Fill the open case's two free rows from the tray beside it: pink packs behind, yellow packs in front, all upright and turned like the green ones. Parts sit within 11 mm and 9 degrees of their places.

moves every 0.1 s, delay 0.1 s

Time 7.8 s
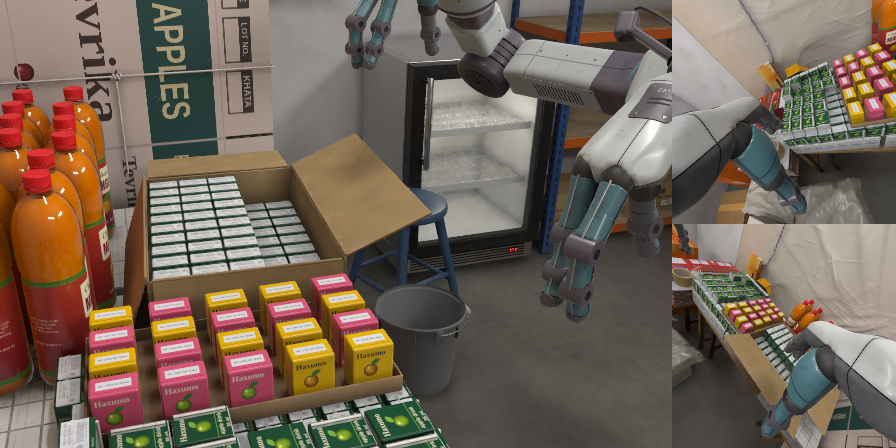C524 R526553520500600500425500433119t521486652i530630654m506630655e582575612 L561575388500600500575500566119t522514652i530370654m506370654e667541331

hold
B500499496
B501495484
B502490468
B503486453
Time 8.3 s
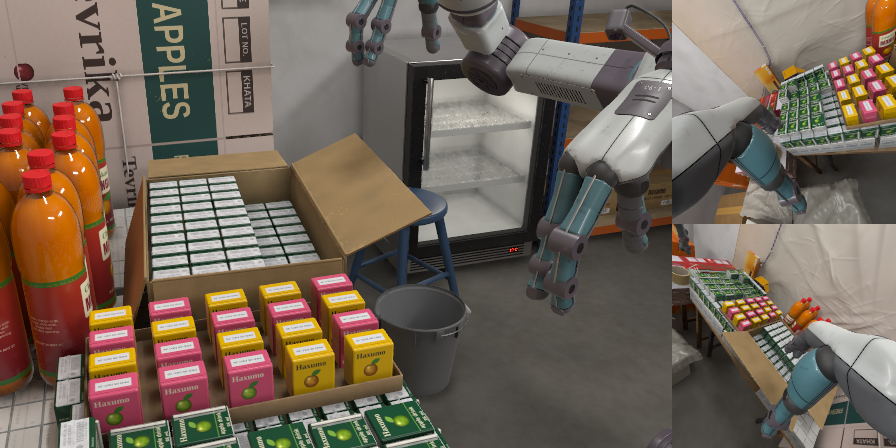C524 R527553525499600501423500436119t521486652i530630654m506630655e584575615 L558575392499600501577500564119t522514652i530370654m506370654e664541332

B503482442
B503480434
B503479430
B504479430
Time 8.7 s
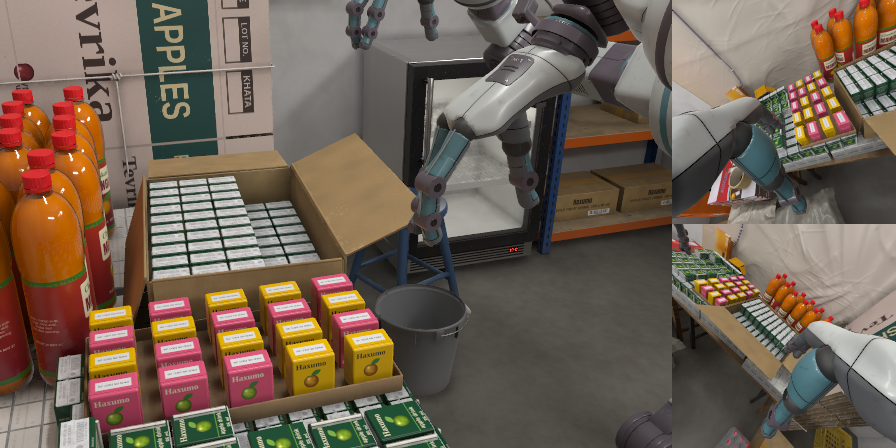C524 R531553568500600500412500453119t521486652i530630654m506630655e607575644 L534575432500600500588500547119t522514652i530370654m506370654e623541351

B504480433
B503482441
B502485451
B502489465
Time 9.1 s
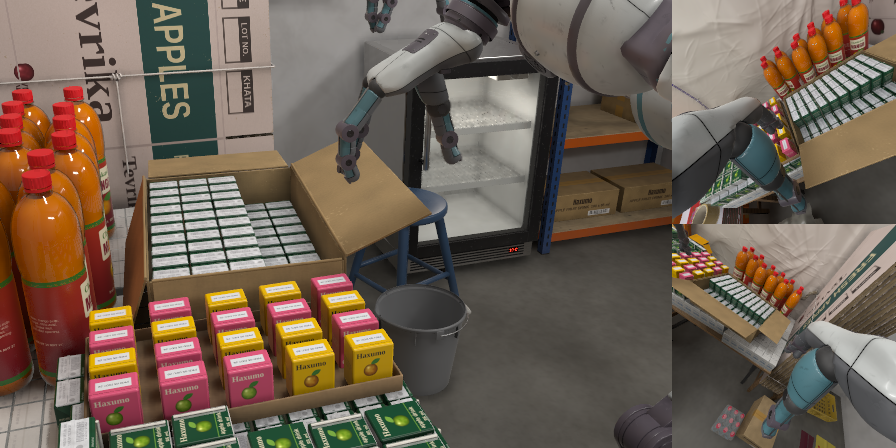C524 R541554603500600500405500470119t521486652i530630654m506630655e630576664 L520575469500600500595500530119t522514652i530370654m506370654e593541373

B501494480
hold
hold
hold
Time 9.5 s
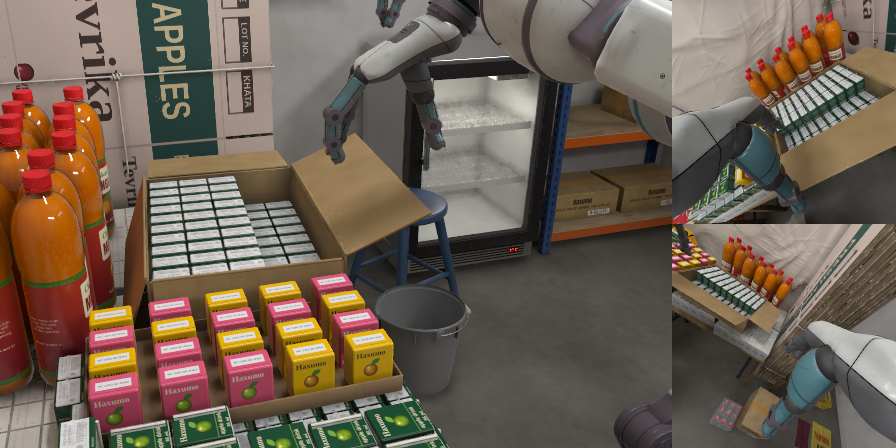C524 R545553609500600500404500473119t521486652i530630654m506630655e635576668 L518575476500600500596500527119t522514652i530370654m506370654e588541378

hold
hold
hold
hold
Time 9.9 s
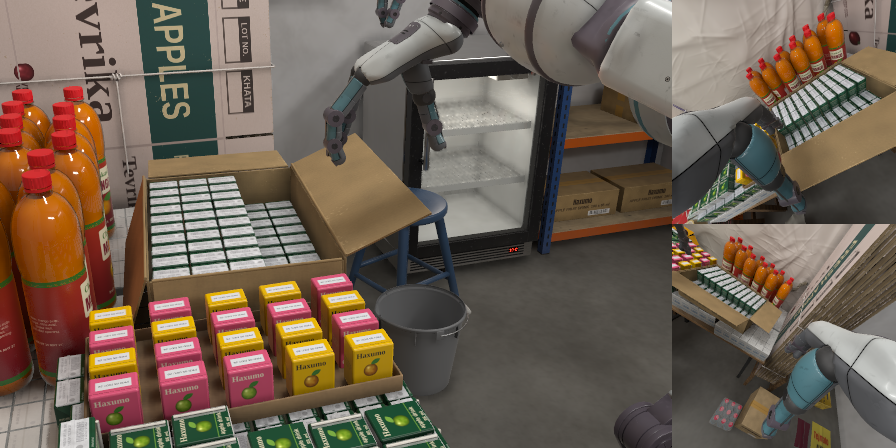C524 R545553609500600500404500473119t521486652i530630654m506630655e635575668 L518575476500600500596500527119t522514652i530370654m506370654e588541378

Li502500500m501500500
Li503500500m502500500
Li503500500m503500500
L500500500
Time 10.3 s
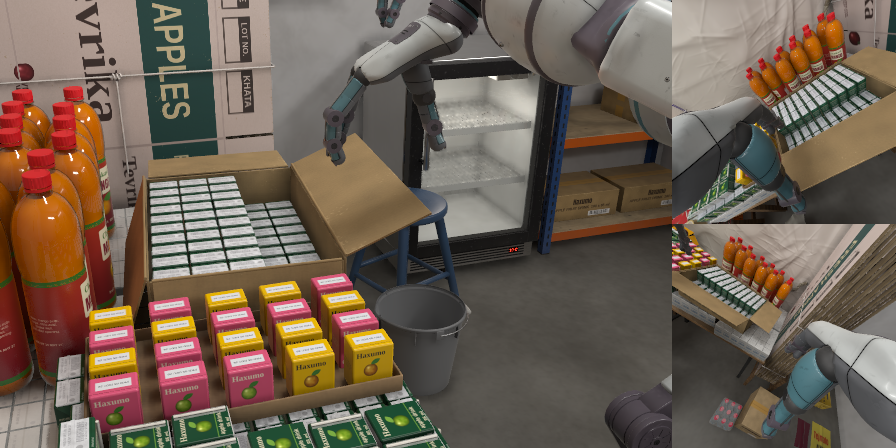C524 R545553609500600500404500473119t521486652i530630654m506630655e635575668 L518575475500600500596500527119t522514652i533371654m508370654e588541378

hold
hold
hold
L493500493t500499500i500504501m500501500
L486500486t500496501i500508501m500505500
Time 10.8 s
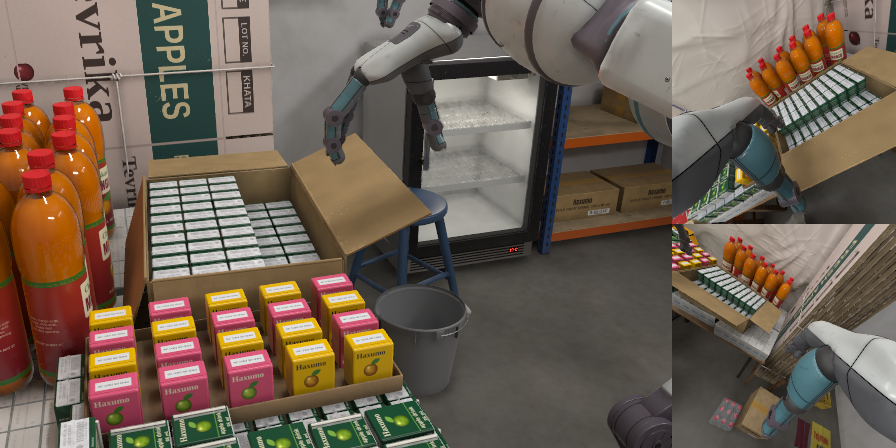C524 R545553609500600500404500473119t521486652i530630654m506630655e635575668 L517575474500600500596500527119t522513652i533372654m509370654e588541377

L478500477t500493501i500510500m500508500
L471500471t500490501i500510500m500510500e506504491
L466500465500499501500t500489500i501509500m500511500e507504490
L463500462t500489500i501510500m500511500e506505491
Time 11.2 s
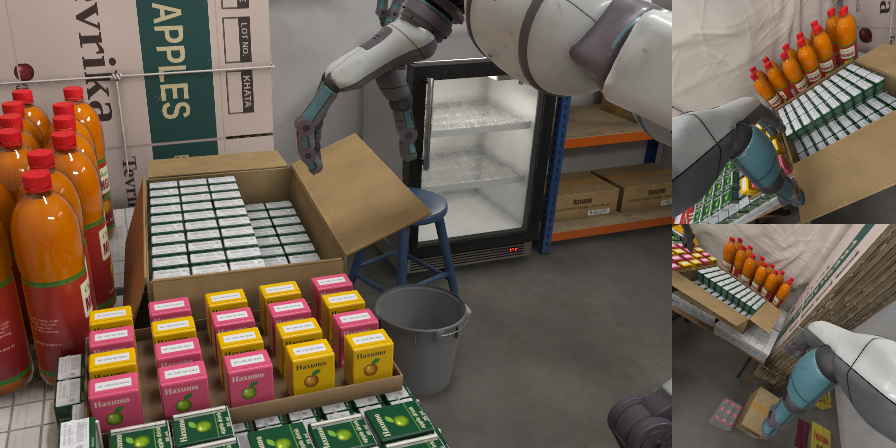C524 R545553609500600500404500473119t521486652i530630654m506630655e635575668 L507575465500600500596500527102t522504653i533384655m509380654e590543374

L462500461t499490500i500510500m500511500
L462500461t500490500i500511500m500511500
L462501461500499501500t500489500i500511500m500511500
L462500462t500489500i500511500m500511500e502504497
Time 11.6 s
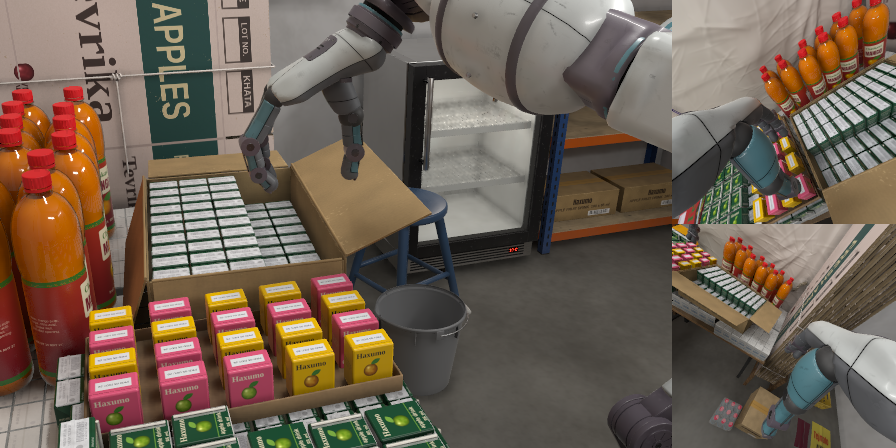C524 R545553609500600500404500473119t521486652i530630654m506630655e635575668 L491576448500600500596500528075t521491653i534397655m509394654e592546371

L462500462499499502500t500489500i500505500m500510500e500501500
L462500462t500497500i500504500m500505500e496504503
L462503462t500498500m500503500e494506505
L462505462t500502500i500501500m501500500e494504506
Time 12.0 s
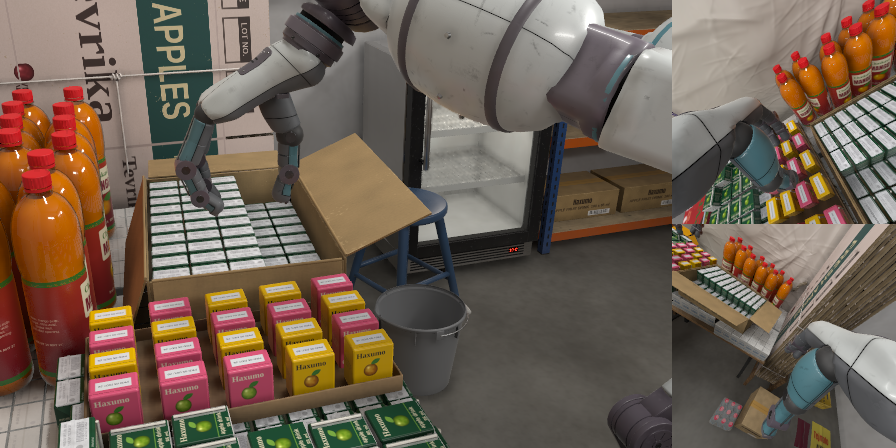C524 R545553609500600500404500473119t521486652i530630654m506630655e635575668 L474576431500600500596500529056t522481653i534405655m509405654e591548372

L462510461500499502500t500495500i500503500m500503500
L462510463t500499500i499500500m500501500
L464518464t500498500i500501500
L466523467t500499500i500499500e489510512
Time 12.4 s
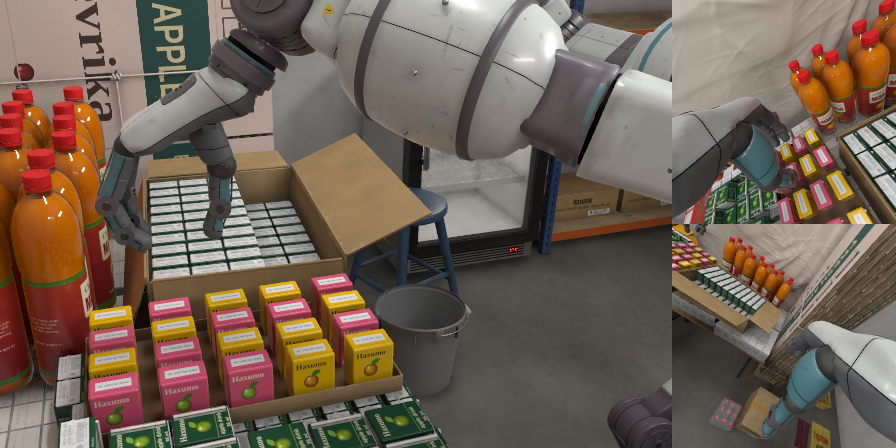C524 R545553609500600500404500473119t521486652i530630654m506630655e635575668 L456581412499600500596501529052t522479653i533407655m509406654e586552377

L472530473
L480533480499499502500i500499500
L488533488
L494525496
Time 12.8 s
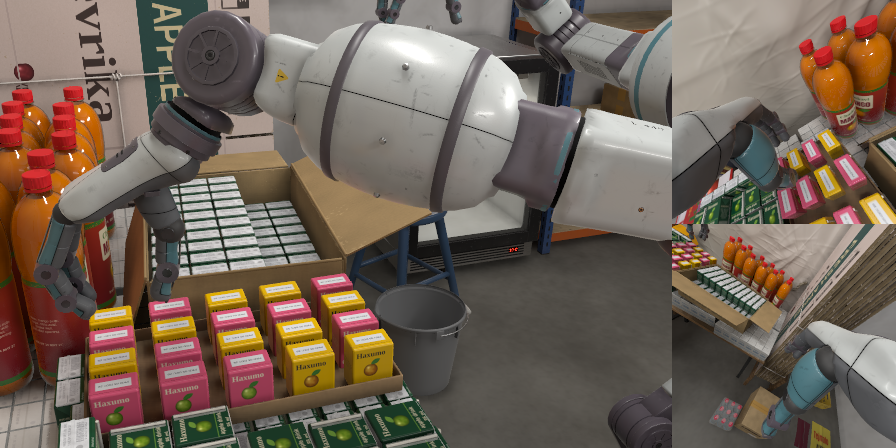C524 R545553609500600500404500473119t521486652i530630654m506630655e636575668 L447595403498600500595502530052t522478653i534406655m509406654e583559380

L498514499
hold
L501500501
hold
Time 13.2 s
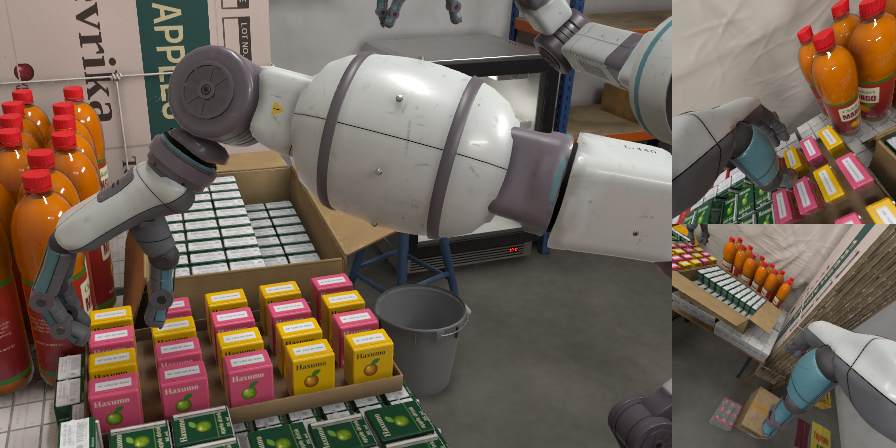C524 R545553609500600500404500473119t521486652i530630654m506630655e636575668 L447598403498600499595502530052t522478653i534406655m509406654e583561380

L499502500
L493507497
L488513495
L491516496
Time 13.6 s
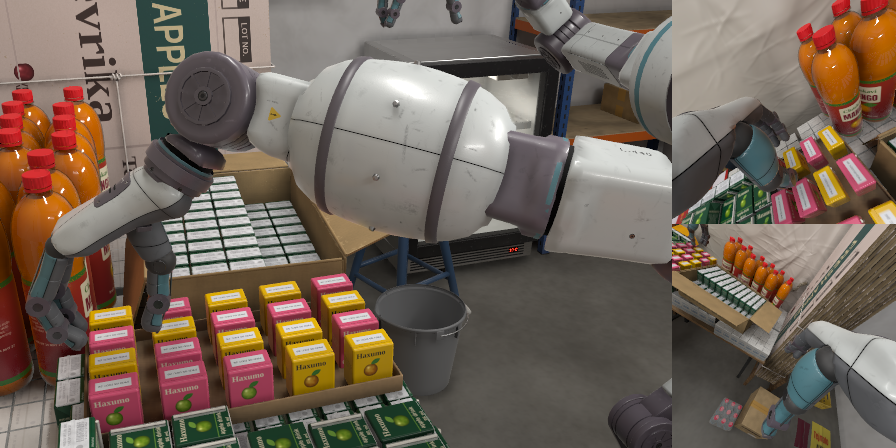C524 R545553609500600500404500473119t521486652i530630654m506630655e636575668 L444601402498600499595502530052t522478653i534406655m509406654e581562382

L497514499
L500512500
L500512500e501503498
L498510499
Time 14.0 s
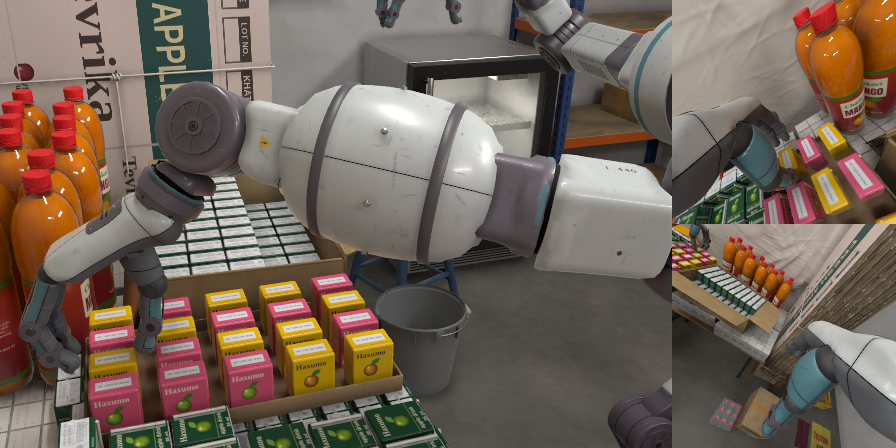C524 R545553609500600500404500473119t521486652i530630654m506630655e635575668 L443607401498600499595503530051t522478653i534406655m509406654e581565382

L496507499
L496503500
hold
hold
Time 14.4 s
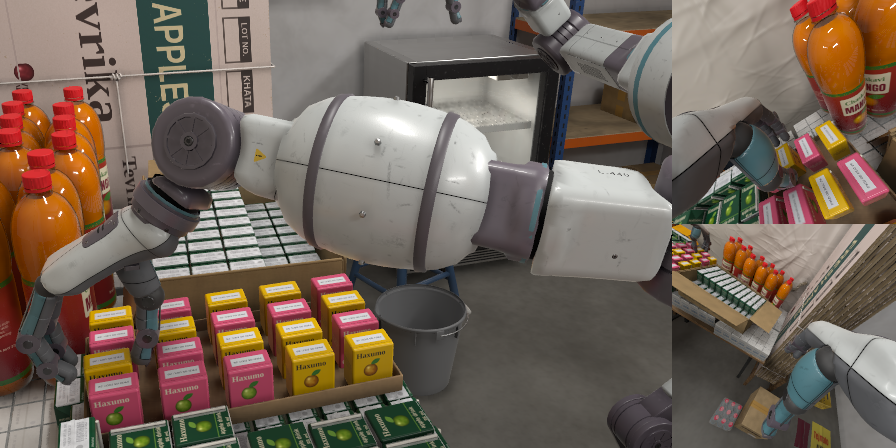C524 R545553609500600500404500473119t521486652i530630654m506630655e635576668 L442609401498600499595502530052t522478653i534406655m509406654e580565383

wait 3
L500500499
L500500498
hold
hold
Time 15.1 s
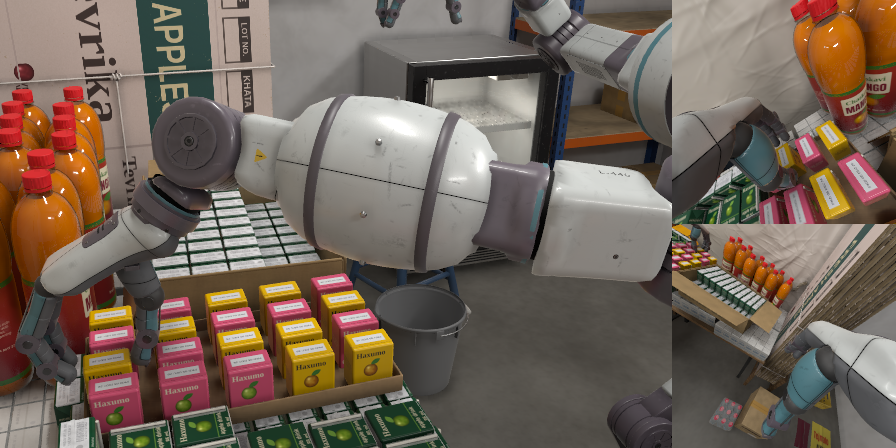C524 R545553609500600500404500473119t521486652i530630654m506630655e635576668 L442609401498600499595503530052t522478653i534406655m509406654e580566383

hold
Li500504500m500503500
Li500505500m500505500
Li500505500m500505500
Li500505500m500505500
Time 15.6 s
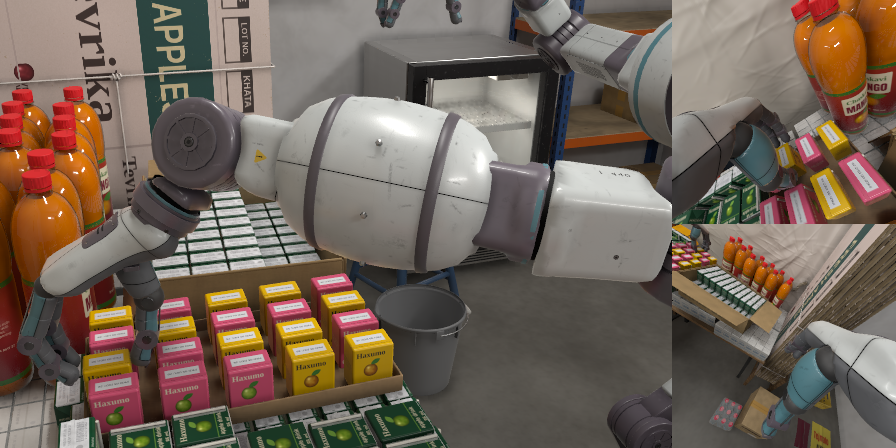C524 R545553609500600500404500473119t521486652i530630654m506630655e635576668 L442609401498600499595502530047t522478653i534411655m509411654e580566383

Li500505500m500505500
Li500505500m500505500
Lt500497500i500501500m500500499
Lt500492499i500501499m500500499
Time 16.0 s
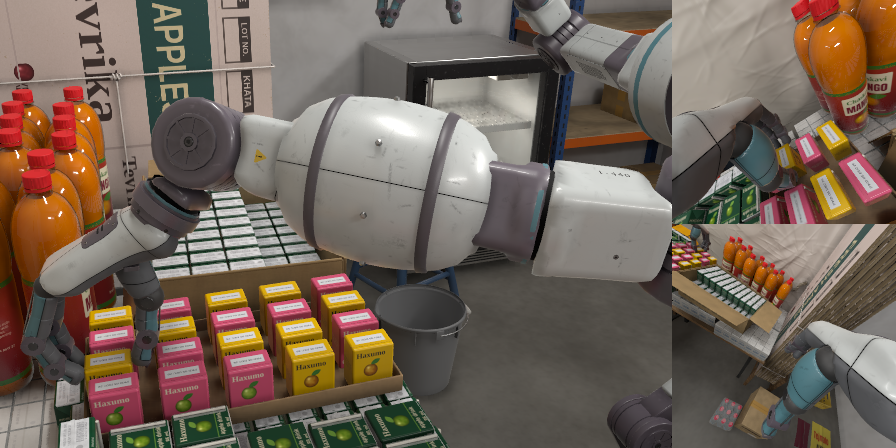C524 R545553609500600500404500473119t521486652i530630654m506630655e635576668 L442609401498600499595503530045t522479653i534415655m509414655e580566383

Lt501488499i500502499m500502499
Li499504499m500504499
Lt501490499i499506499m500505499
Lm500506499
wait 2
L500491500
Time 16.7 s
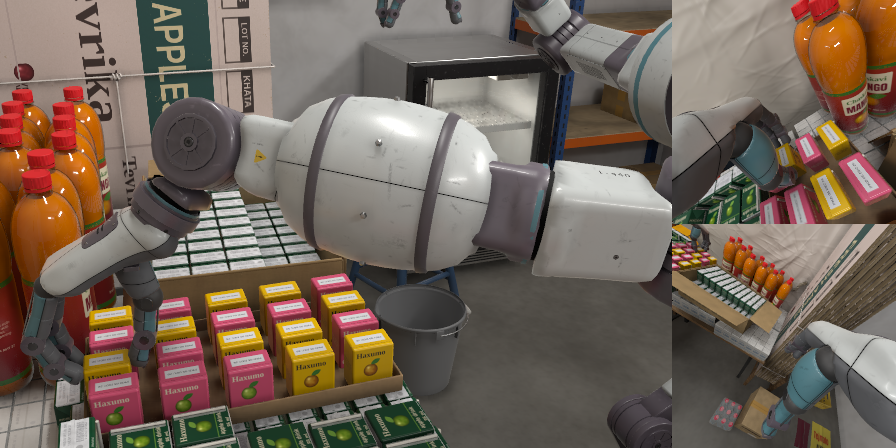C524 R545553609500600500404500473119t521486652i530630654m506630655e635576668 L442609401498600499595502530042t522476653i533414655m509414654e580566383

L500480500
L500467501
L502461502
L511462510e505480496
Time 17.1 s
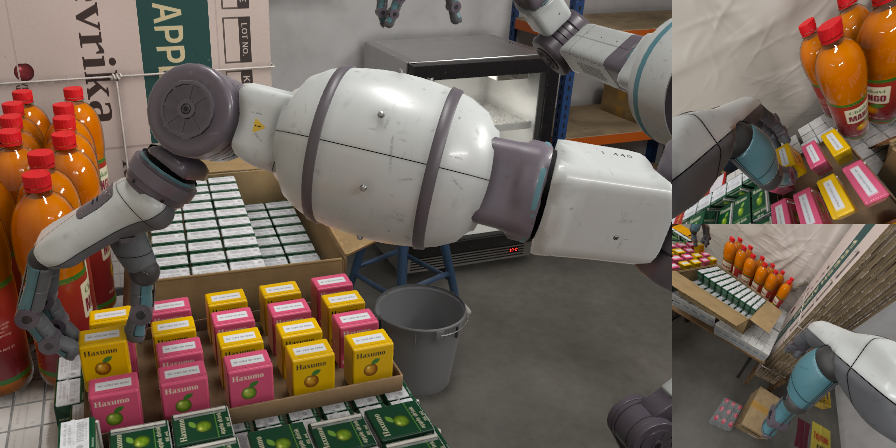C524 R545553609500600500404500473119t521486652i530630654m506630655e635576668 L442597401497600500595503530042t522476653i533414655m509414654e580560384

L521470520e512481487
L530482530
L535494537
L535499542500501499500
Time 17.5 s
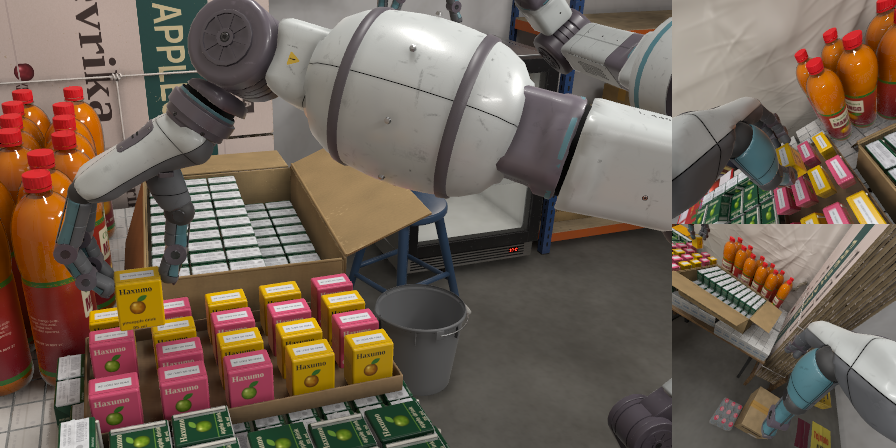C524 R545553609500600500404500473119t521486652i530630654m506630655e636575668 L452588411497600499595503530042t522476653i533414655m509414654e584555379

L533500546e508496491
L528501549501501499500e501496499
L524500551e496495506
L518501553e491497513
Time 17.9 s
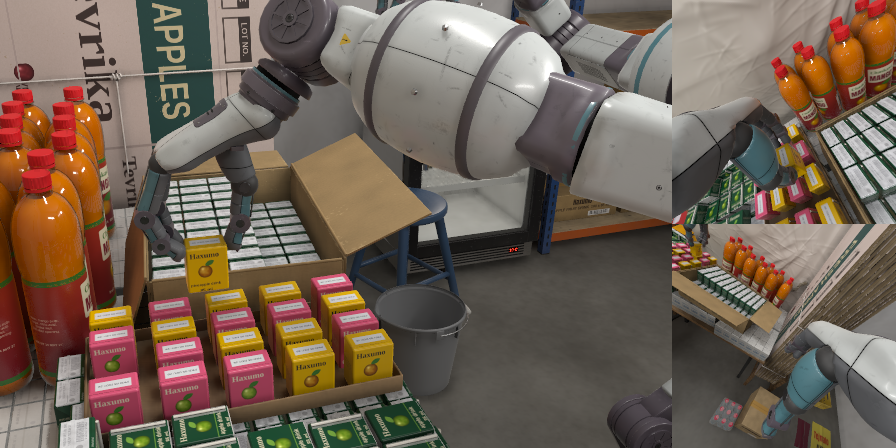C524 R545553609500600500404500473119t521486652i530630654m506630655e635576668 L465588430497600499596504529042t522476653i533414655m509414654e587554374

L512499555500501499500e487494520
Re501500500 L508502556e483496525
L504500556500501500500e482495529
Re498502500 L502502555e481499532
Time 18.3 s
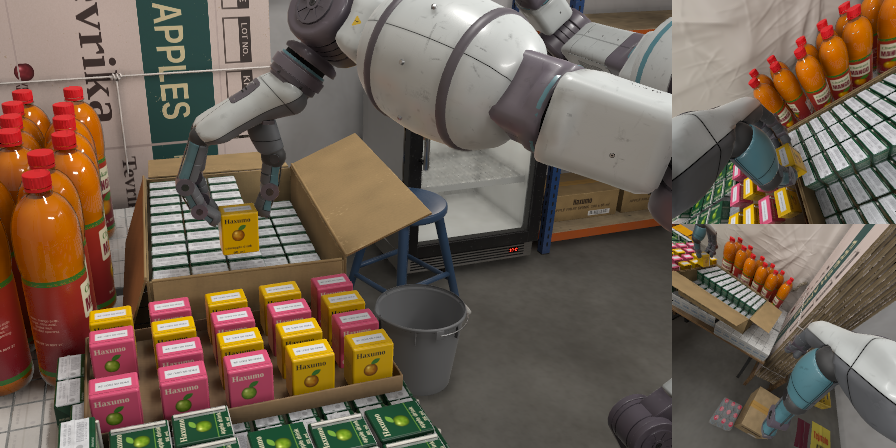C524 R545553609500600500404500473119t521486652i530630654m506630655e636575668 L471589457497600499596503528042t522476653i533414655m509414654e580552385

L500497555500501500500e482494534
L501502555500501499500e482498536
L501498556e483495538
L502500556e484495540
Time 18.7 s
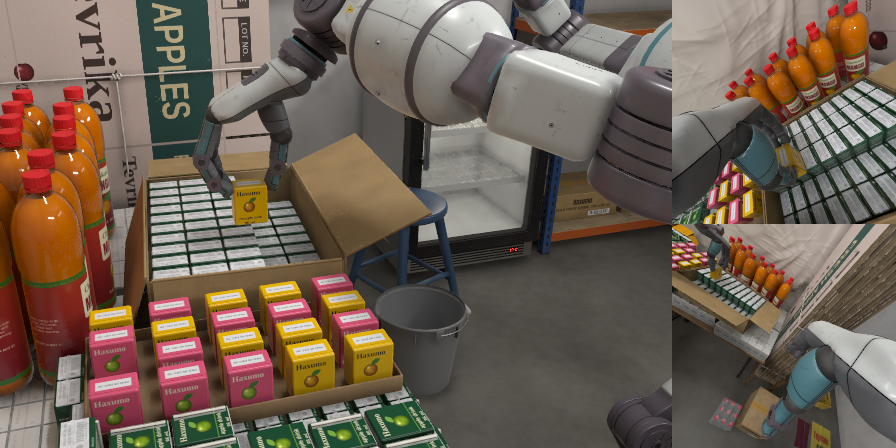C524 R545553609500600500404500473119t521486652i530630654m506630655e635575668 L471588481498600499596502527042t522476653i533414655m509414654e572550401

L501500555500501500500e485495540
L501499555e487496542
L501500555e488499543
L501499555500501501500e490498544
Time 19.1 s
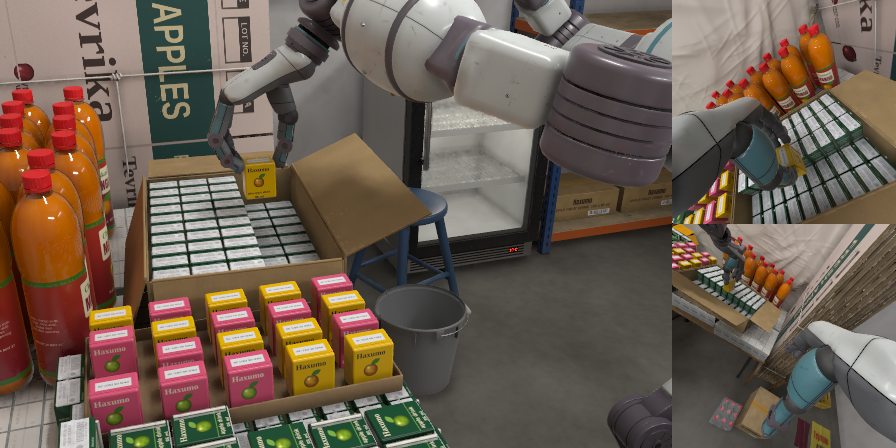C524 R545553609500600500404500473119t521486652i530630654m506630655e635575668 L471588502498600499596502526042t522476653i533414655m509414654e568549415

L501500555e492498545
L501501552e494499544
L501502547e496500541
L501506536e497503532
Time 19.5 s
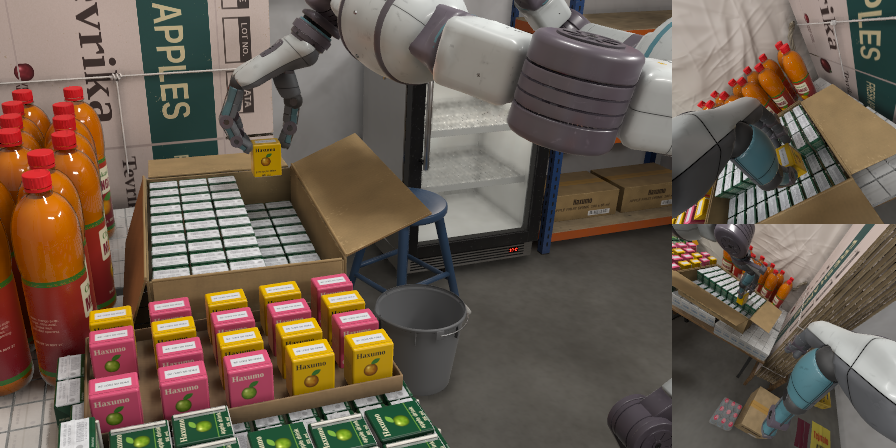C524 R545553609500600500404500473119t521486652i530630654m506630655e635575668 L472589525498600499597502526042t522476653i533414655m509414654e564548435

L501508524500501501500e498504520
L500506511
hold
hold
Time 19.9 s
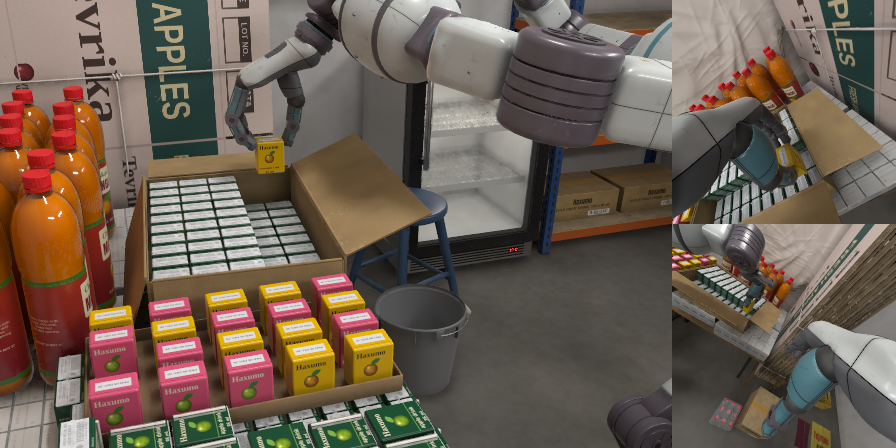C524 R545553609500600500404500473119t521486652i530630654m506630655e635575668 L472591534497600499597503525042t522476653i533414655m509414654e563550445

hold
L498502501500499499500
L496506501500499498500
L497513501
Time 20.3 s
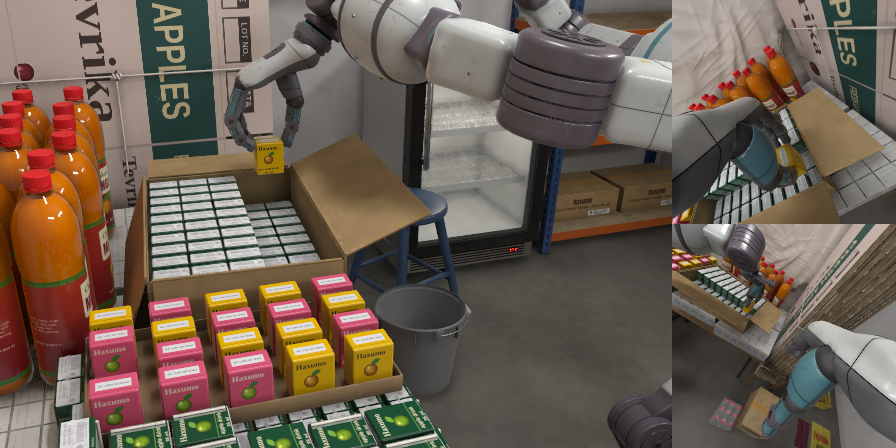C524 R545553609500600500404500473119t521486652i530630654m506630655e635575668 L471593534499600499597502526042t522476653i533414655m509414654e563550446

L499519501
L501523500
L501524500e498511498
L500519500e499506499
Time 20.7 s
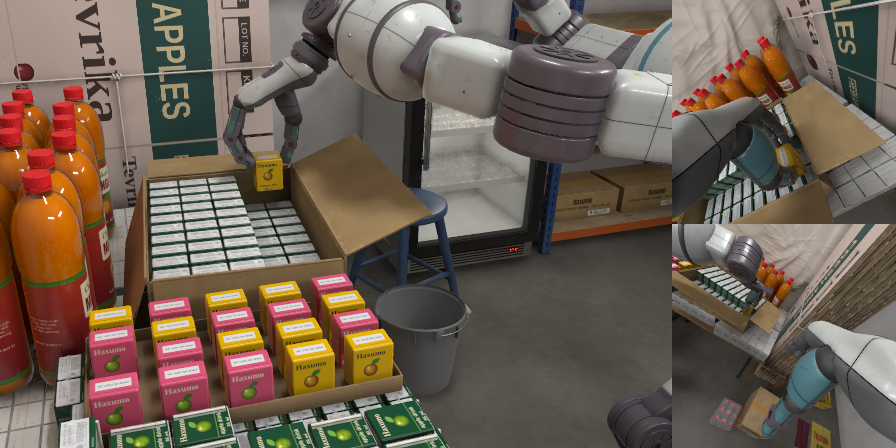C524 R545553609500600500404500473119t521486652i530630654m506630655e635576668 L471602534499600499597501526042t522476653i533414655m509414654e562555446

L500512500
hold
hold
hold
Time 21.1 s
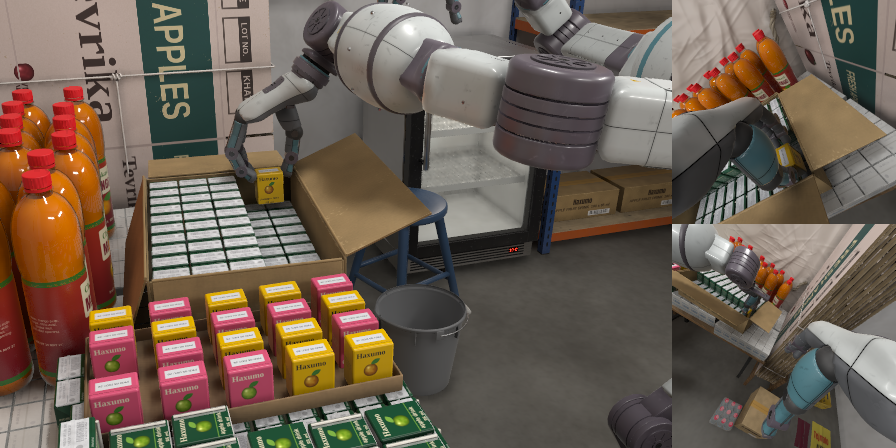C524 R545553609500600500404500473119t521486652i530630654m506630655e636575668 L471605535499600499597501526042t522476653i533414655m509414654e562557446

hold
L500500500t500492499i500503500m499503499
Lt500497500i500501500m500501500
Lt500501500i500500499m501500500
Li500500499m500499500
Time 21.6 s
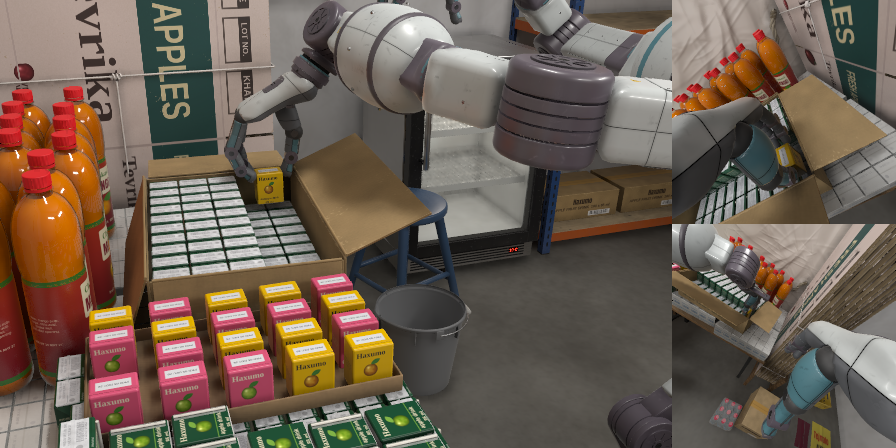C524 R545553609500600500404500473119t521486652i530630654m506630655e636575668 L471605535499600499597501526043t522477654i534413655m509413655e562557446

Lt500501500i500499500
Lm500499500
Lt500503500i500497501m500497500
Lt500502500i500494500m500493500
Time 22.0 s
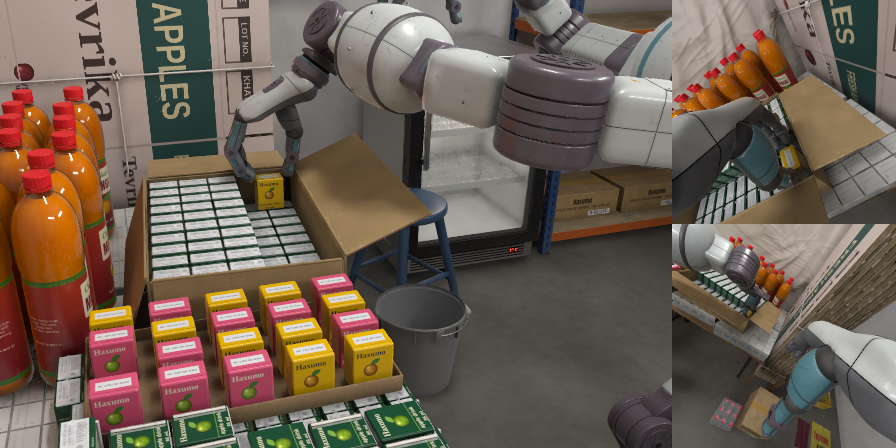C524 R545553609500600500404500473119t521486652i530630654m506630655e636575668 L471605535499600499597501526046t522479654i534412655m509412655e562557446

Lt500500499
Lm500497500
Lt500499500
hold
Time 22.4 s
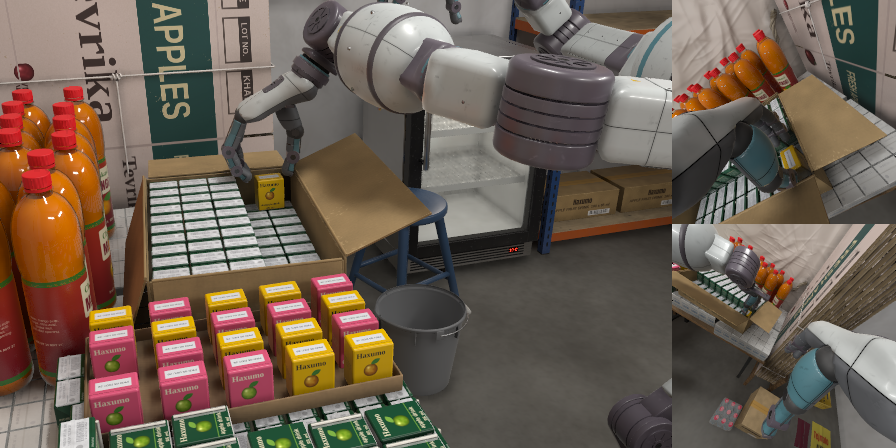C524 R545553609500600500404500473119t521486652i530630654m506630655e636575668 L471605535499600499597501526052t522479653i534407655m509406655e562557446

L500499500
L500493500
L500487498
L500483488
L500484476t500499500
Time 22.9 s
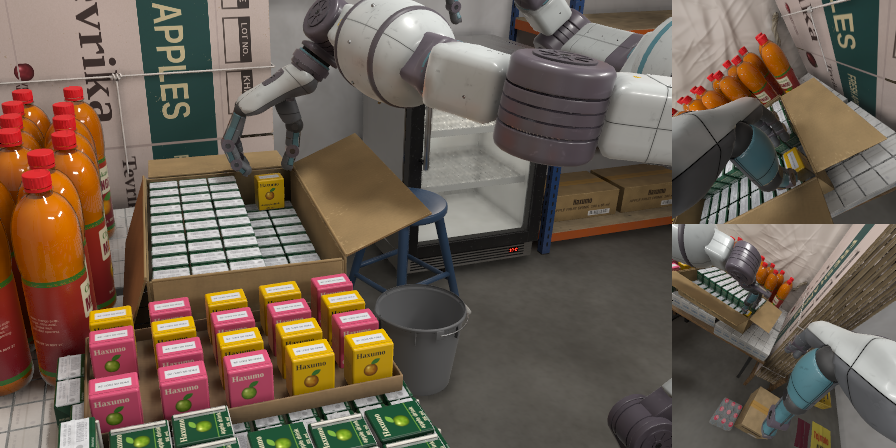C524 R545553609500600500404500473119t521486652i530630654m506630655e636575668 L471600533499600499597502526052t522479653i534407655m509406655e562554444

L500489461500499499500e504494465
L500496451e506496456
L499499446e507499453
L500499446501499500500e509501452
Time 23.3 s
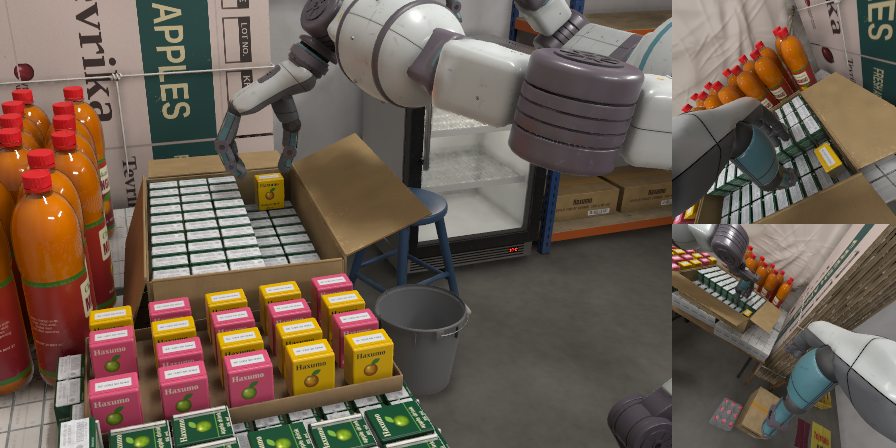C524 R545553609500600500404500473119t521486652i530630654m506630655e635575668 L471597513499600499596501526051t522478653i534407655m509406655e564553427

L501501446
L500499446
L500500446e513501459
L500501447e515501460
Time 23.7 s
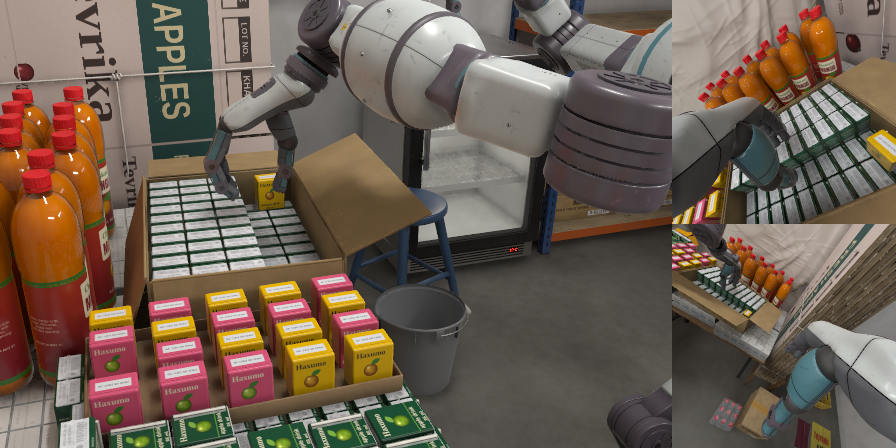C524 R545553609500600500404500473119t521486652i530630654m506630655e635576668 L471597490498600500596502527051t522478653i534407655m509406655e569554407

L500500447e516503461
L500500446500499500500e516503464
L500501446e518504464
L500499447e519501466
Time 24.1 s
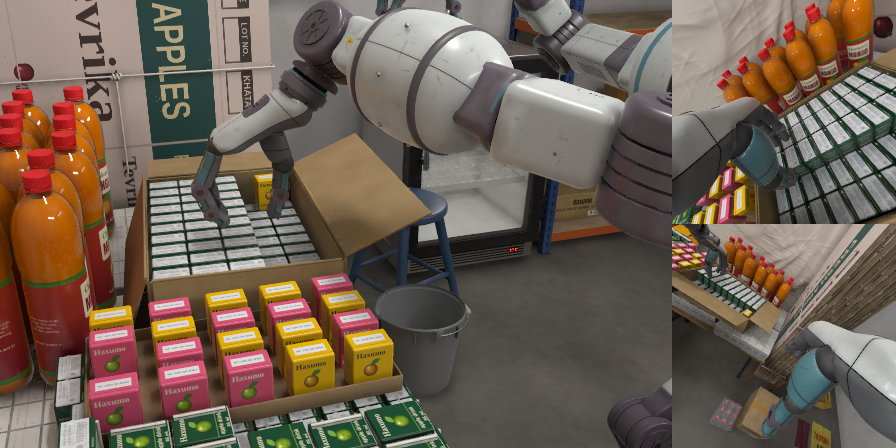C524 R545553609500600500404500473119t521486652i530630654m506630655e636575668 L471597466498600500596502528051t522478653i534406655m509406655e577555390

L500502447e519503468
L499498446500499500500e519503470
L498501446e519504472
L495501447e517504476
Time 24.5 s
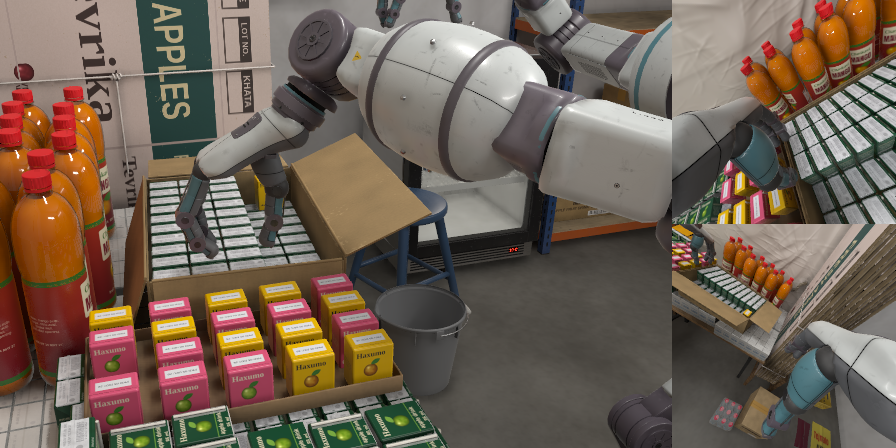C524 R545553609500600500404500473119t521486652i530630654m506630655e635575668 L471598443498600500596502529051t522478653i534406655m509406655e585557377

L491499447e514503481
L488500448500499501500e512505484
L484499450e510503488
L481500451e506503493
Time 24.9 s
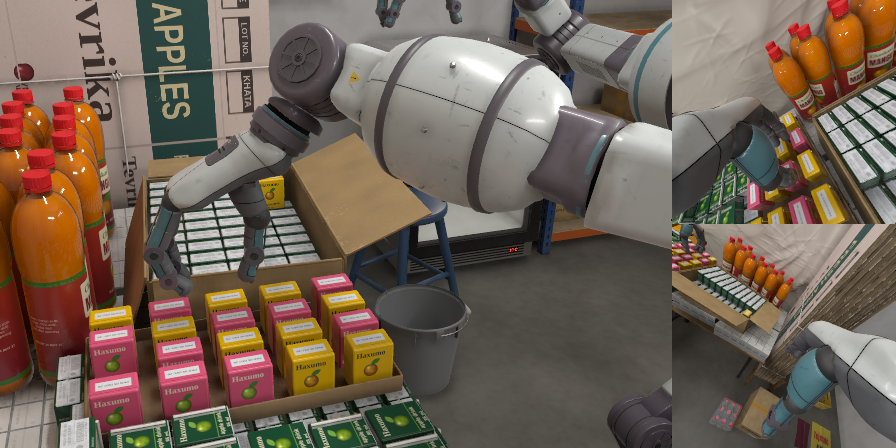C524 R545553609500600500404500473119t521486652i530630654m506630655e635576668 L466597423498600500596502529051t522478653i534406655m509406655e590558371

L477500452e499501500
L474501453500499500500
L474502457500499501500
L475504463
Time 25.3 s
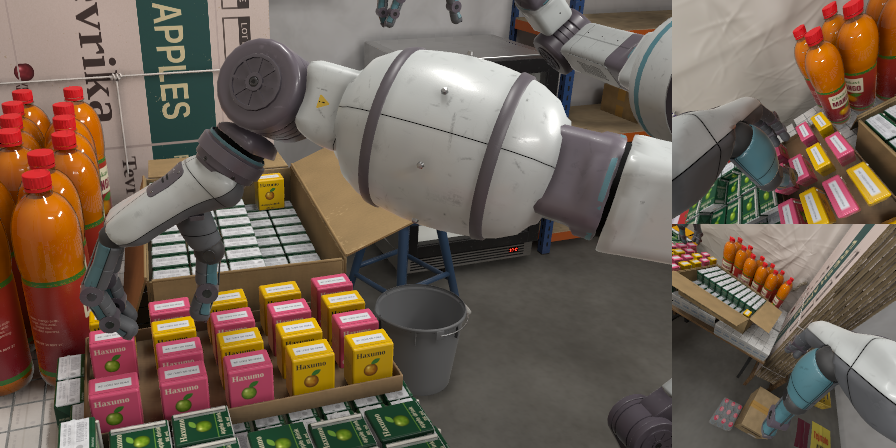C524 R545553609500600500404500473119t521486652i530630654m506630655e636575668 L455598400498600500595501530051t522478653i534406655m509406655e589560371

L481507472499499501500
L487509482
L494507492
L498503498
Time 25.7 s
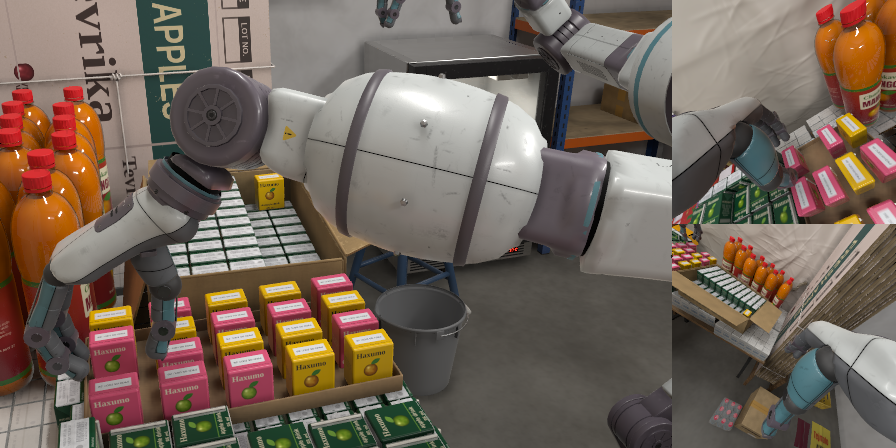C524 R545553609500600500404500473119t521486652i530630654m506630655e635575668 L449601391498600500595502531051t522478653i534406655m509406655e587562374

hold
hold
hold
L496507499
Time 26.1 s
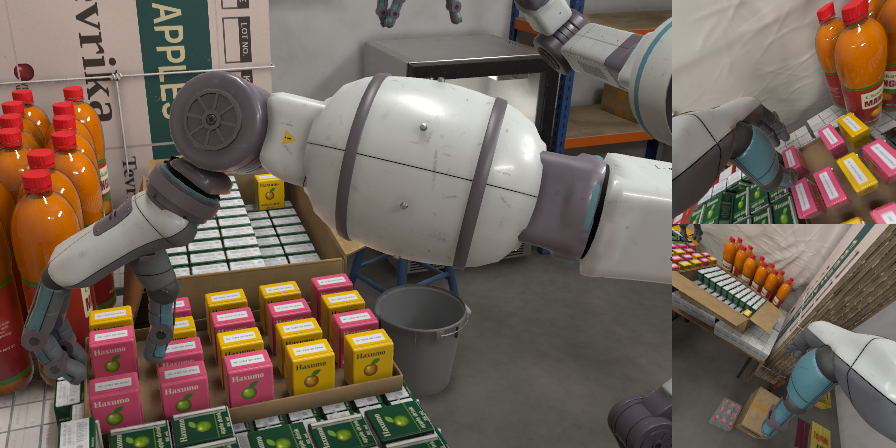C524 R545553609500600500404500473119t521486652i530630654m506630655e635575668 L449601391498600500595502531051t522478653i534406655m509406655e586562374

L492514498
L494517499
L497513499e501503500
L497509499
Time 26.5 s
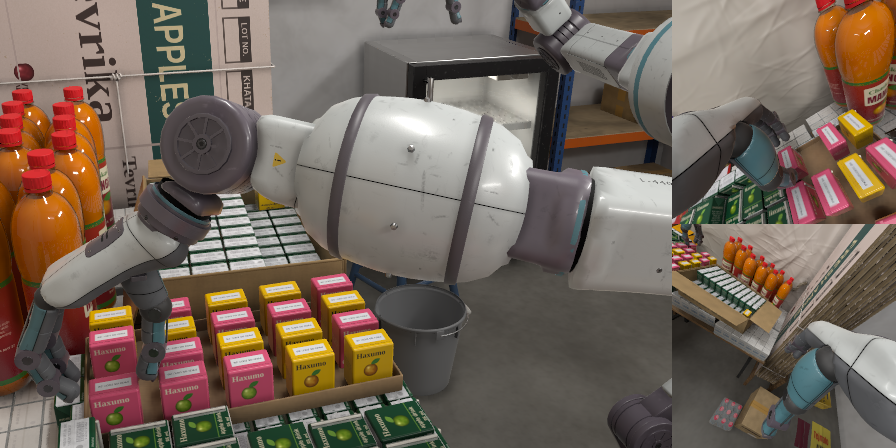C524 R544553609500600500404500473119t521486652i530630654m506630655e635575668 L446607391498600500595502531051t522478653i534406655m509406655e585565376

L496506499
L497504500t499500500
hold
hold
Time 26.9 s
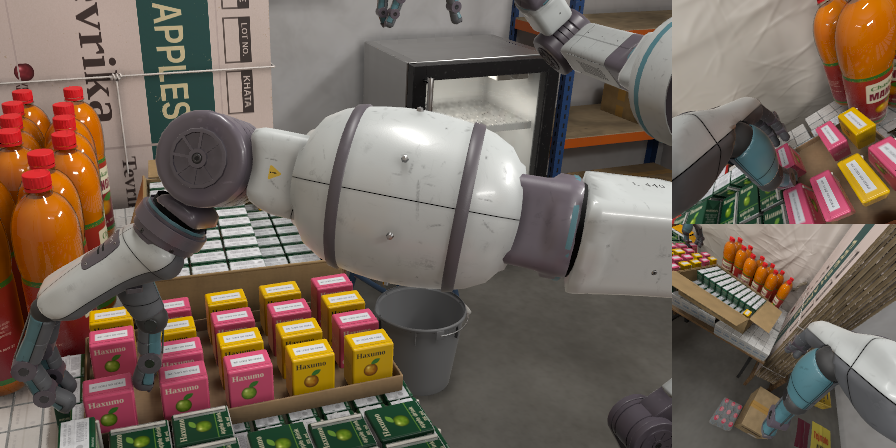C524 R545553609500600500404500473119t521486652i530630654m506630655e635575668 L445609390498600500595502531052t521478653i534406655m509406655e584565377

hold
Li500502500m500502500
Li500505500m500506500
L500501500
Li500505500m500506500
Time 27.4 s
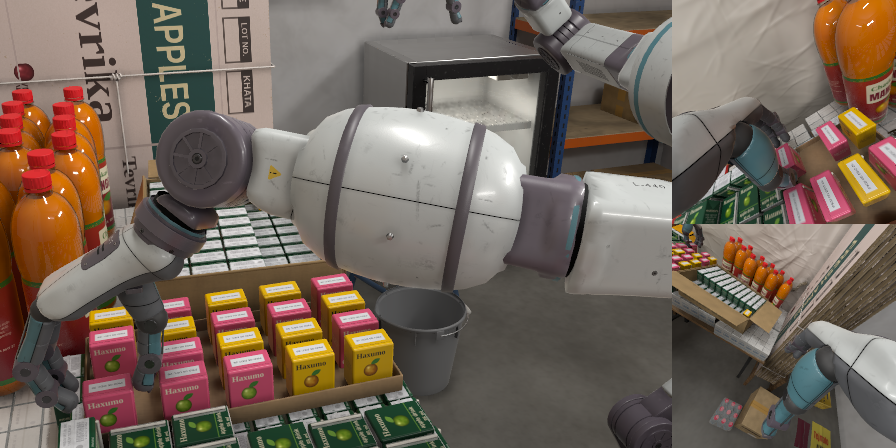C524 R545553609500600500404500473119t521486652i530630654m506630655e635575668 L445609390498600500595502531048t521478653i534410655m509410655e584565377

Li500505500m500506500
Li500505500m500502500
Lt500496499i499500500m500501499
L500500500t501492499i500500499m500502499
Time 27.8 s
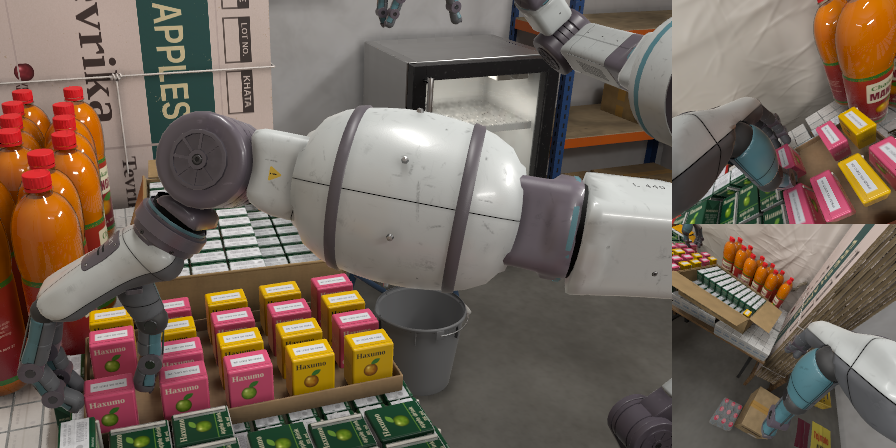C524 R545553609500600500404500473119t521486652i530630654m506630655e635575668 L445609390498600500595502531045t521479653i534414655m509414655e584565377

Lt501489498i500502499m500504498
Lt501490499i500504499
Lt501490499i499505499m499506498
hold
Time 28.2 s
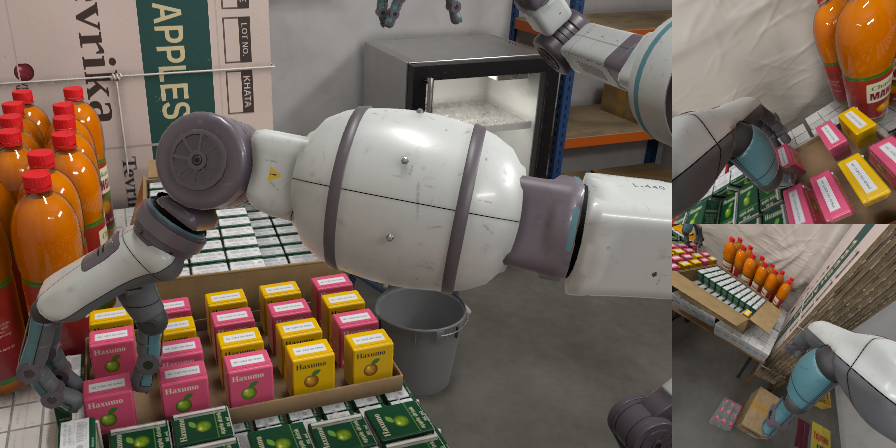C524 R545553609500600500404500473119t521486652i530630654m506630655e635575668 L445609390498600500595502531042t521476653i534413654m509414654e584565377

Lt500491499
Lm500505499
hold
hold
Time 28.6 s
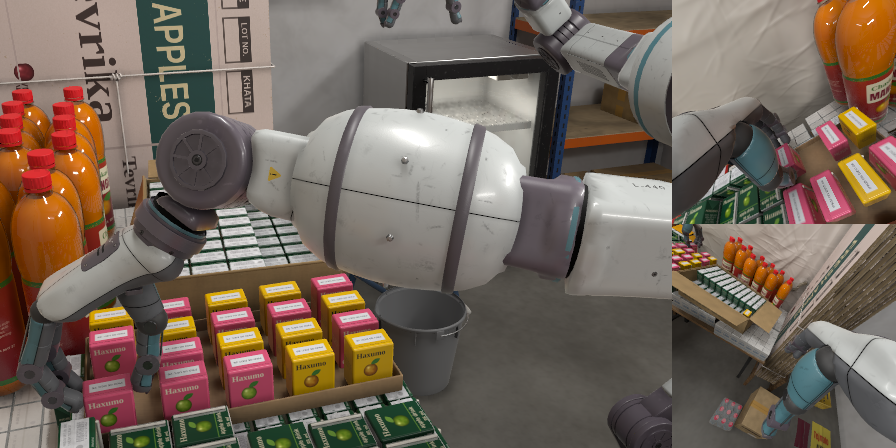C524 R545553609500600500404500473119t521486652i530630654m506630655e635575668 L445609390498600500595502531042t521476653i533413654m509414654e584565377

hold
L500490500
L500479500
L500467500
